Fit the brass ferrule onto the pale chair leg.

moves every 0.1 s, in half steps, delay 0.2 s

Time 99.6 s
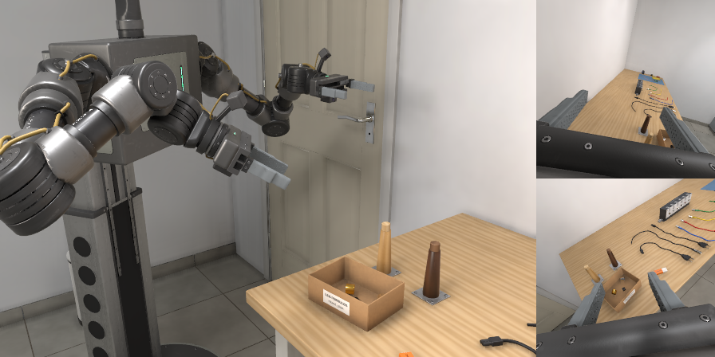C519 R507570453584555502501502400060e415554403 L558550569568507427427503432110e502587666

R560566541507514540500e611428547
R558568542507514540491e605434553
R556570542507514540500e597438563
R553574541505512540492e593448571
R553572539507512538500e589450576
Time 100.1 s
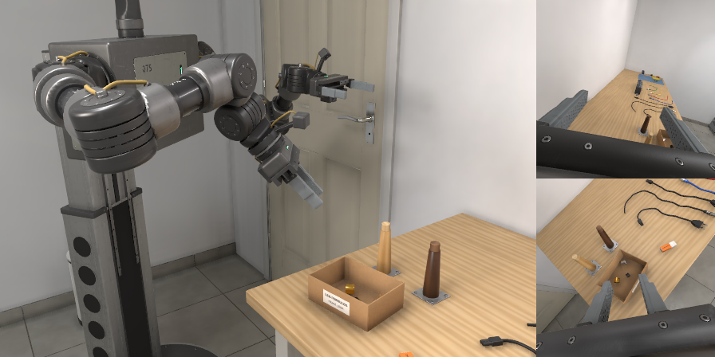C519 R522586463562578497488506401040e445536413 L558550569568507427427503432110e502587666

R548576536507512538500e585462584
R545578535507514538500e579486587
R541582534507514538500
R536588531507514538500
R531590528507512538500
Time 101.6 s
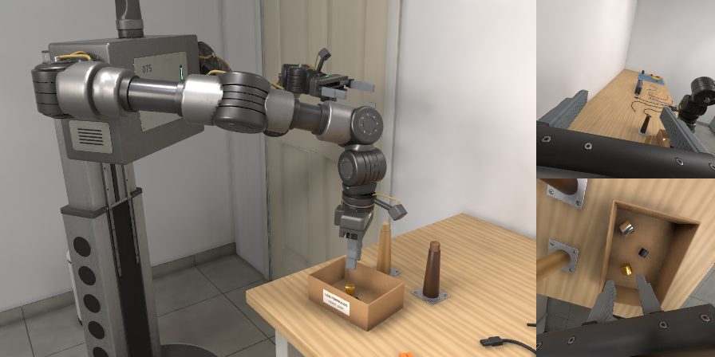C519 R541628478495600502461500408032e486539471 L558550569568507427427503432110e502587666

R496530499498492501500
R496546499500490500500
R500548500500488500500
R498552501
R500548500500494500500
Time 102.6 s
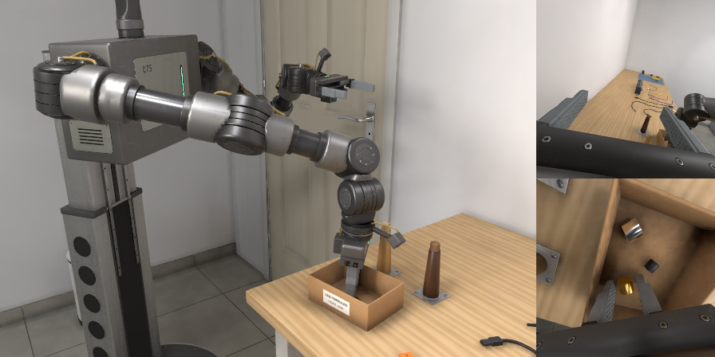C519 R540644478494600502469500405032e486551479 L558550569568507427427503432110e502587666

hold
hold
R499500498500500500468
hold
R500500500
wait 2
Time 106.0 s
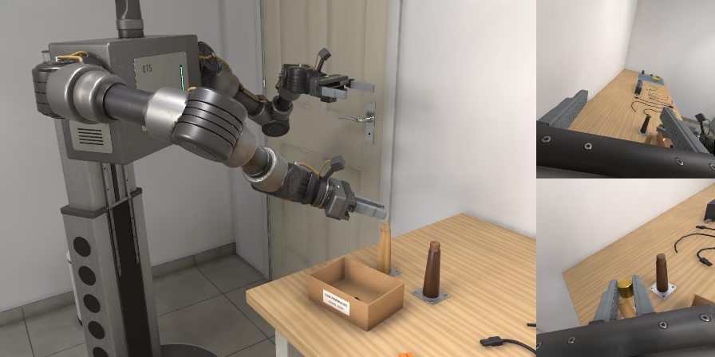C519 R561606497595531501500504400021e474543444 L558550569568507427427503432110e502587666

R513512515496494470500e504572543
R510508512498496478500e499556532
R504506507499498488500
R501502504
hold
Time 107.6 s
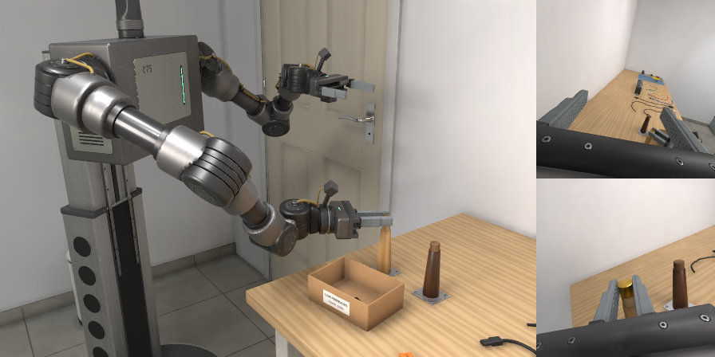C519 R566612502600504505505500400021e474567456 L558550569568507427427503432110e502587666

R500508500
hold
hold
hold
hold
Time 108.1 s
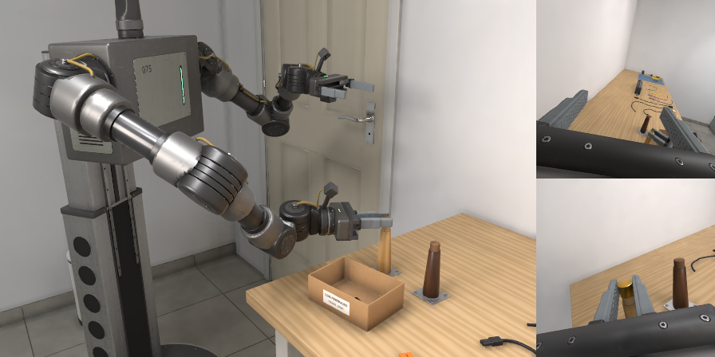C519 R566613502600504505505500400021e472570455 L558550569568507427427503432110e502587666

R500508500
R500514500e490518503
R500518500e486526502
R500516500e486526502
R500516500e490520501
R500518500e489520499
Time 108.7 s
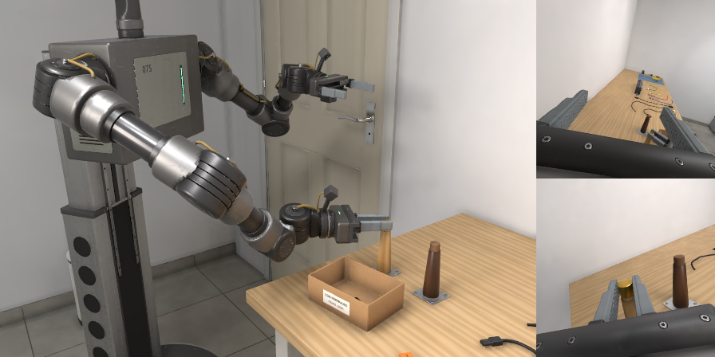C519 R566615502600504505505500400021e471573455 L558550569568507427427503432110e502587666

Re494514500
hold
hold
hold
R500508500
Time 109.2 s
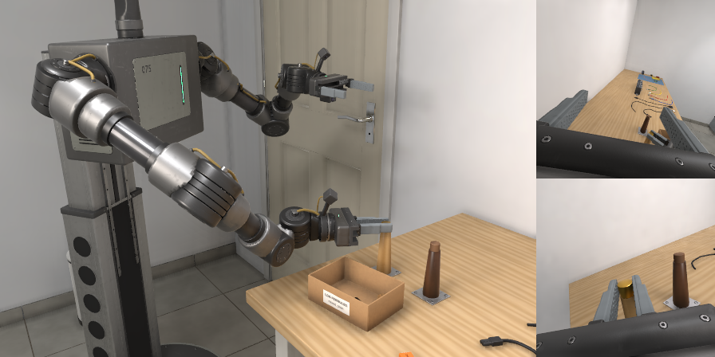C519 R566616502600502505505500400021e469577456 L558550569568507427427503432110e502587666

R500504500e494504493
R500502500e491508492
R500500500e490510493
Re492506494
hold
hold
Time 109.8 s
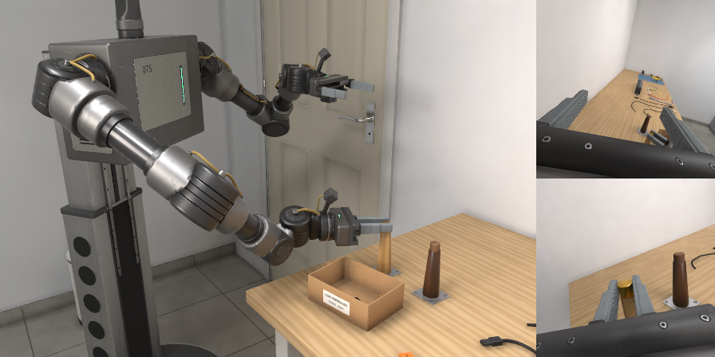C519 R566616502600503505505500400021e468578455 L558550569568507427427503432110e502587666

R500502500
R500504500500500500521
hold
hold
hold
R498498499501500502500
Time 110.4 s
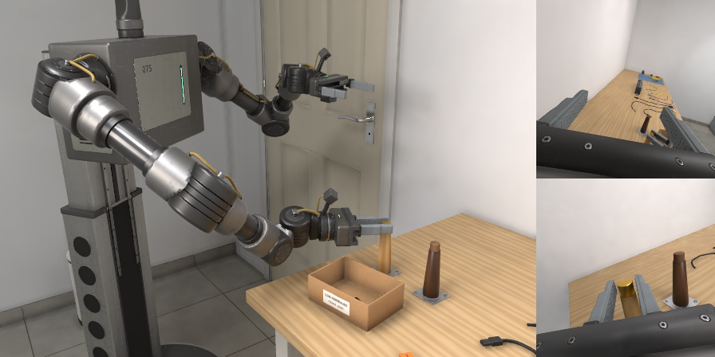C519 R566617502600504505505500400037e467579455 L558550569568507427427503432110e502587666

R485486498500500506500
R468470497499500513500
R445454497498500521500
R430446495498500528500
R426444494498500528500
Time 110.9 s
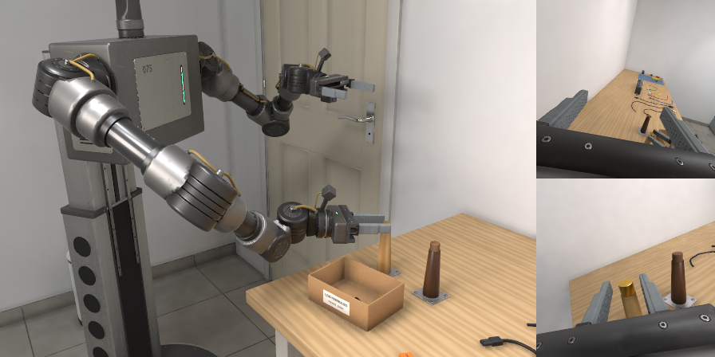C519 R563615502600508505505500400042e467576451 L558550569568507427427503432110e502587666

R436454496499500525500
R460472499e490462465
R485488500500500508500
hold
hold
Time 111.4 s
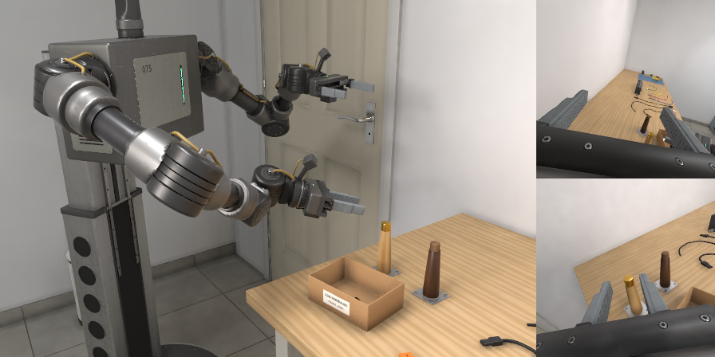C519 R548603501596527505505500400042e464563436 L558550569568507427427503432110e502587666

hold
hold
hold
hold
hold
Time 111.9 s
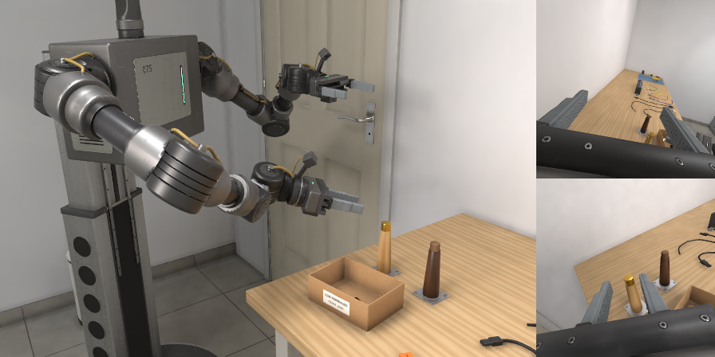C519 R548603501596528505505500400042e464561436 L558550569568507427427503432110e502587666

hold
hold
hold
hold
hold
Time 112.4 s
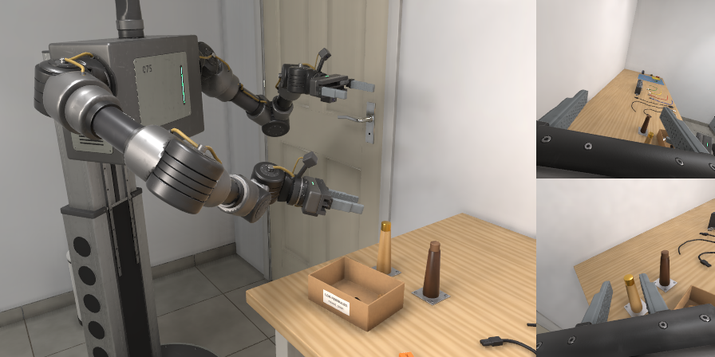C519 R548603501596528505505500400042e464562436 L558550569568507427427503432110e502587666

hold
hold
hold
hold
hold
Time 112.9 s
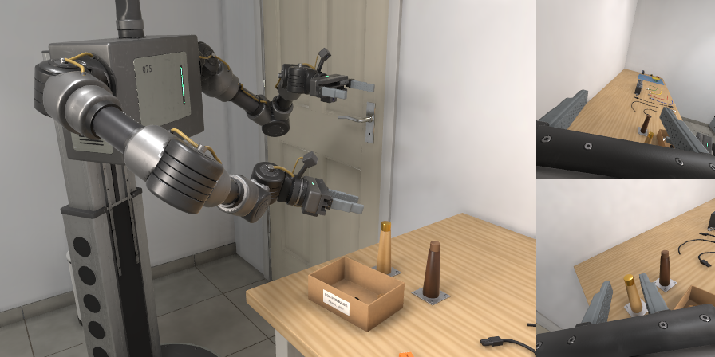C519 R548603501596528505505500400042e464562436 L558550569568507427427503432110e502587666

done
